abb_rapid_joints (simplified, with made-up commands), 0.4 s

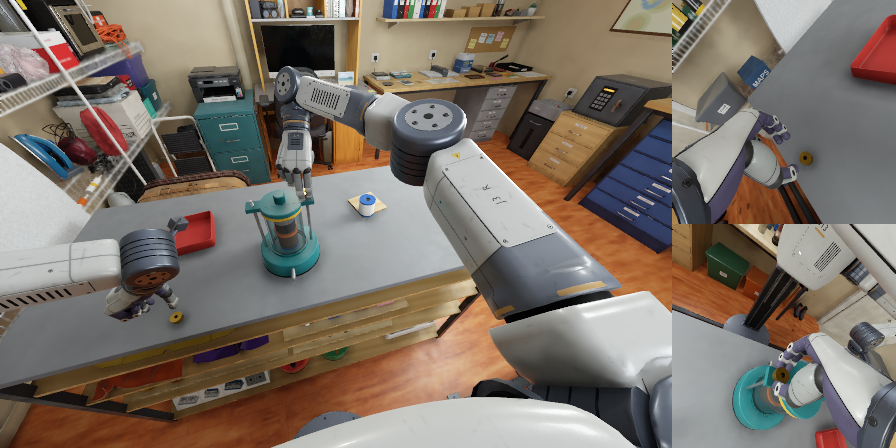R joints 101 4 -103 37 135 -115 -126, 583 -68 231, 0 0 -100, -96 27 0, 17, tips 15 30 123, 24 62 125, 7 64 125, -10 43 56, -22 42 51. L joints 104 51 -121 124 66 -100 148, 448 301 87, 0 0 -100, -26 -97 0, 40, tips 15 -19 124, 23 -74 125, 6 -75 125, -10 -40 66, -21 -39 60. Torso joints 675. Base. Camera 128 -22 568, 68 -18 -71, -26 -97 0
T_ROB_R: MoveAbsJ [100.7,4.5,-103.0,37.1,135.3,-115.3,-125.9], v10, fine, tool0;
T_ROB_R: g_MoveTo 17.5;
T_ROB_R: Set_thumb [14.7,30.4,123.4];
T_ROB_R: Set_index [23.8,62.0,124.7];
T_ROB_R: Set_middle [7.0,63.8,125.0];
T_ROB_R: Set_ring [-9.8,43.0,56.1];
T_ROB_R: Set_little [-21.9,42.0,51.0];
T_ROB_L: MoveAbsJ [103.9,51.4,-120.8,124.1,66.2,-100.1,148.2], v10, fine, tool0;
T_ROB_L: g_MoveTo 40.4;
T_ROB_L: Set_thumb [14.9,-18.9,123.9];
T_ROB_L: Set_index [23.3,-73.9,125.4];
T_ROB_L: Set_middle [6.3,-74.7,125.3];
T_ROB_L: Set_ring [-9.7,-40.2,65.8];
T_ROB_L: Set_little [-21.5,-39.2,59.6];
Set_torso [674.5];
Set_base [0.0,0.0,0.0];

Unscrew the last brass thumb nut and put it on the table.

T_ROB_R: MoveAbsJ [101.7,10.4,-102.9,44.7,139.9,-105.9,-110.5], v80, fine, tool0;
T_ROB_R: g_MoveTo 26.4;
T_ROB_R: Set_thumb [14.7,24.7,123.5];
T_ROB_R: Set_index [23.9,67.3,125.2];
T_ROB_R: Set_middle [7.6,69.2,125.3];
T_ROB_R: Set_ring [-9.9,43.3,56.0];
T_ROB_R: Set_little [-21.6,42.1,50.9];
T_ROB_L: MoveAbsJ [103.9,51.3,-120.8,124.2,66.2,-100.1,148.3], v10, fine, tool0;
T_ROB_L: g_MoveTo 40.8;
T_ROB_L: Set_thumb [14.5,-18.2,123.7];
T_ROB_L: Set_index [23.1,-74.2,124.8];
T_ROB_L: Set_middle [6.3,-75.2,125.0];
T_ROB_L: Set_ring [-9.7,-40.3,65.6];
T_ROB_L: Set_little [-21.4,-39.4,59.6];
